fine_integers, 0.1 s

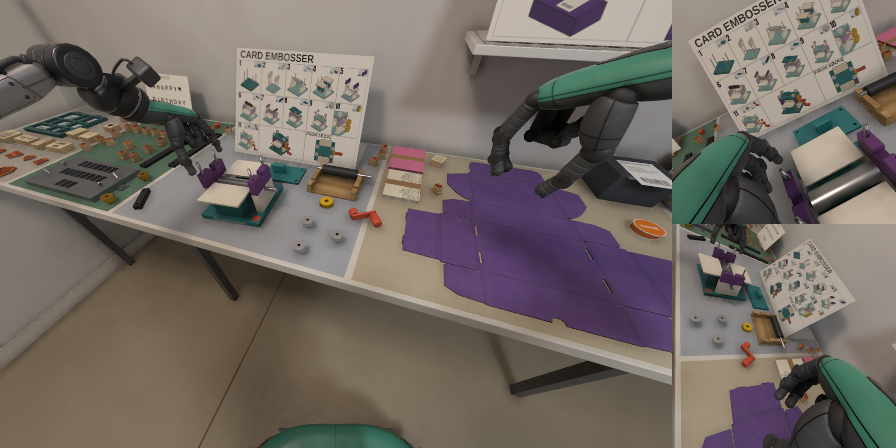R 430 -228 233, 0 0 -100, 87 49 0, 36, tips 15 21 124, 24 72 125, 6 72 125, -10 41 66, -21 39 60. L 658 294 126, -4 -19 -98, -98 21 0, 58, tips 15 3 124, 15 -96 125, 6 -43 73, -10 -41 62, -22 -39 56. Base. Head 0 32. Camera 199 0 387, 69 0 -72, 0 -100 0
42964,-22767,23254,-15930,-27066,-23,3641,1526,2095,12420,2386,7236,12510,589,7236,12526,-983,4057,6576,-2098,3913,5990,65751,29403,12584,18699,-23193,1879,5767,1491,305,12435,1505,-9608,12548,640,-4316,7299,-970,-4059,6152,-2158,-3928,5597,0,0,0,-14,5528

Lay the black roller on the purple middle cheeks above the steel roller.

42940,-22784,23258,-15930,-27068,-28,3641,1542,2103,12422,2384,7242,12508,586,7244,12525,-986,4012,6505,-2066,3918,6006,65676,29303,15841,18689,-23200,1876,5781,1467,304,12437,1516,-9528,12549,641,-4367,7420,-974,-3900,6376,-2076,-3922,5731,-8,-4,-1,7,5529
